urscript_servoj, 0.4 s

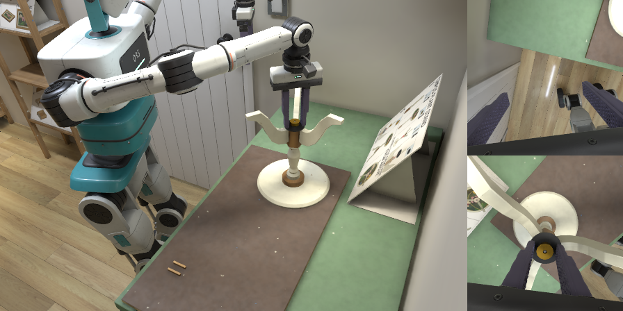R joints 106 2 -105 41 -69 92 -67, 602 -66 1050, 0 1 -100, -97 -25 -1, 37. L joints -29 135 35 102 127 -80 34, 432 297 1098, 0 0 -100, 0 -100 0, 128. Torso joints 384. Base. Camera 598 -972 1652, -15 77 -62, 99 14 -8
servoj([1.8458, 0.0375, -1.8368, 0.7130, -1.1992, 1.6098, -1.1712]) # right
rq_move(181) # right
servoj([-0.5148, 2.3638, 0.6158, 1.7863, 2.2202, -1.3886, 0.5972]) # left
rq_move(0) # left
set_torso([0.384])
set_base([0.000, 0.000, 0.0000])

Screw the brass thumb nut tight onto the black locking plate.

servoj([1.8395, 0.0311, -1.8164, 0.7020, -1.2218, 1.6243, -2.0449]) # right
set_base([0.000, 0.000, 0.0001])
